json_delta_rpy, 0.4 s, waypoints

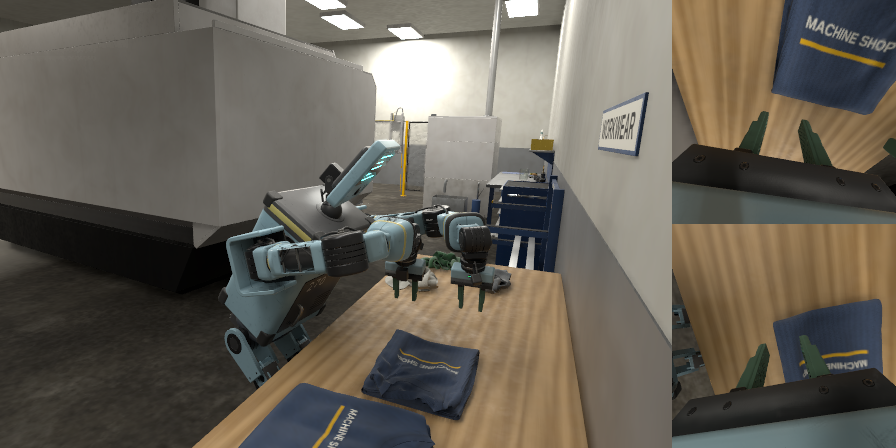R 388 30 973, -4 24 -97, 99 15 0, 43. L 579 54 978, -2 21 -98, -99 -14 -1, 43. Base. Camera 865 -1135 1449, -52 83 -20, 84 54 2

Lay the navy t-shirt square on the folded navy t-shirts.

{"right": {"position": {"x": 0.0, "y": -0.9, "z": 0.0}, "rotation": {"roll": 0.1, "pitch": 0.0, "yaw": 0.0}}, "left": {"position": {"x": -0.1, "y": -0.9, "z": 0.1}, "rotation": {"roll": 0.1, "pitch": 0.0, "yaw": 0.0}}, "base": {"forward": -3.6, "left": 24.1, "turn_left": 0.0}}
